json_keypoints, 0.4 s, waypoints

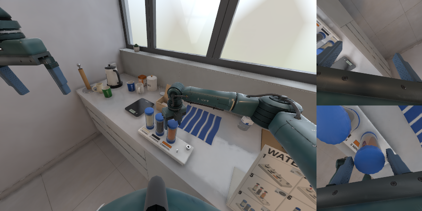R 497 -83 168, 0 -1 -100, 37 -93 1, 71. L 379 316 454, 0 0 -100, 0 100 0, 110. Base. Camera 115 -1 601, 79 -1 -62, -1 -100 0
{"right": {"points": [496.8, -82.1, 288.0, 480.4, -41.2, 167.6, 514.0, -125.3, 168.5]}, "left": {"points": [379.3, 316.4, 573.6, 379.4, 381.4, 453.5, 379.4, 251.4, 453.6]}, "base": [0.0, 0.0, 0.000]}

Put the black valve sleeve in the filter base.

{"right": {"points": [497.5, -82.9, 302.0, 480.9, -41.7, 181.7, 514.6, -125.8, 182.3]}, "left": {"points": [379.4, 316.3, 573.5, 379.5, 381.3, 453.5, 379.6, 251.3, 453.6]}, "base": [0.1, 0.0, 0.000]}
